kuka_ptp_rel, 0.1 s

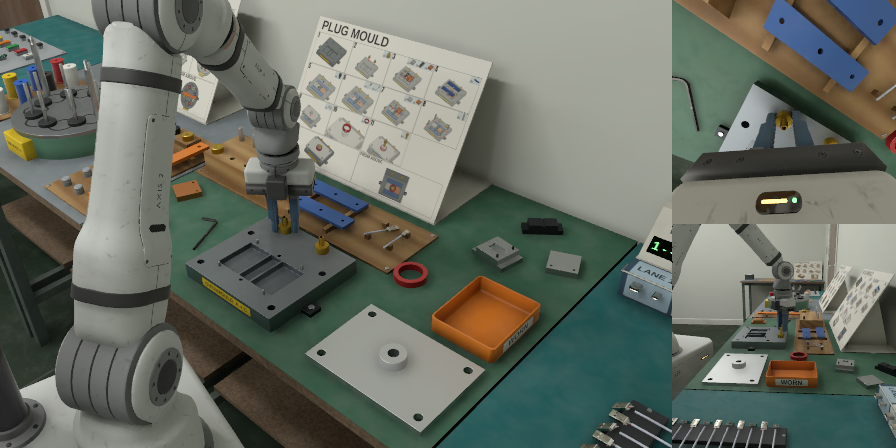R joints -38 22 115 0 43 167, 426 291 43, 0 0 -100, 78 -63 0, 23. Torso joints 365. Camera -23 -626 729, 43 71 -56, 84 -54 -4

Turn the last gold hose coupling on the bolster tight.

GRIP(33.5)
